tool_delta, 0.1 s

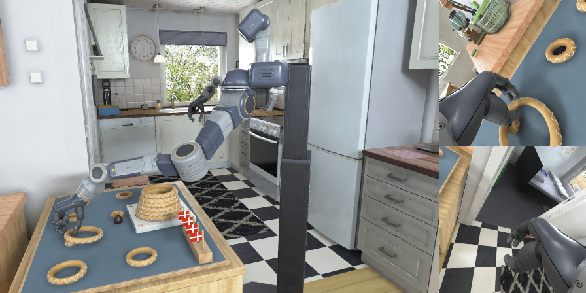R -133 257 1804, -1 100 0, -100 -1 8, 23, tips 15 28 124, 24 66 125, 6 65 125, -10 40 66, -22 39 59. L -504 509 983, -9 99 -13, 99 8 -7, 23, tips 15 -28 125, 24 -66 125, 6 -66 125, -10 -40 66, -21 -39 60. Base. Camera 547, 0 22 97, 100 1 0

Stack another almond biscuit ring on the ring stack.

R500500500500500500499t500500500i500500500m500500500r500500499l500500500 L500500500500500500498t500497500i500503500m500502500r500499500l500500500 B500500500
